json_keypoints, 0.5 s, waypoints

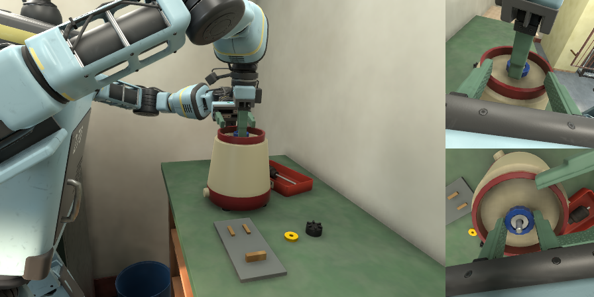R 480 37 194, 0 0 -100, 24 97 0, 39. L 483 85 205, -7 -99 -15, -100 8 0, 75. Base. Camera 221 -726 399, 25 92 -30, 97 -25 3
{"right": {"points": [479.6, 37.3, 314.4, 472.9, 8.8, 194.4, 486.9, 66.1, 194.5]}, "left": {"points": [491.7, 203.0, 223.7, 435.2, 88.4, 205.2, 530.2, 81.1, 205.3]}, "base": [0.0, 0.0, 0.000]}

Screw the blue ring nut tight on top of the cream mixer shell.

{"right": {"points": [480.5, 37.3, 314.3, 471.0, 34.7, 194.3, 490.5, 39.2, 194.3]}, "left": {"points": [491.8, 202.3, 217.2, 435.1, 88.3, 195.6, 530.3, 80.8, 196.4]}, "base": [0.0, 0.1, 0.000]}
